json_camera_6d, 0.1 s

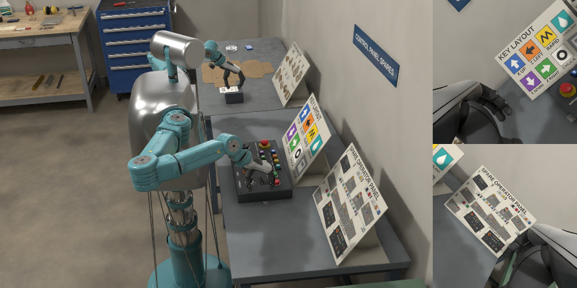R 153 149 1615, 6 85 52, 100 -9 4, 39, tips 15 10 125, 15 84 125, 6 43 74. L 87 -289 2330, 6 85 52, -99 10 -3, 38, tips 15 -20 124, 24 -73 126, 6 -74 125. Base. Camera 1304, -6 -85 -53
{"right": {"position": [0.153, 0.149, 1.615], "rotation": [-0.078, -0.520, 0.851, 0.995, -0.088, 0.037], "gripper": 0.039, "thumb": [0.015, 0.010, 0.125], "index": [0.015, 0.084, 0.125], "middle": [0.006, 0.043, 0.074]}, "left": {"position": [0.087, -0.289, 2.330], "rotation": [0.080, 0.520, -0.851, -0.995, 0.096, -0.035], "gripper": 0.038, "thumb": [0.015, -0.020, 0.124], "index": [0.024, -0.073, 0.126], "middle": [0.006, -0.074, 0.125]}, "base": [0.000, 0.000, 0.000]}

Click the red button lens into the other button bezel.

{"done": true}
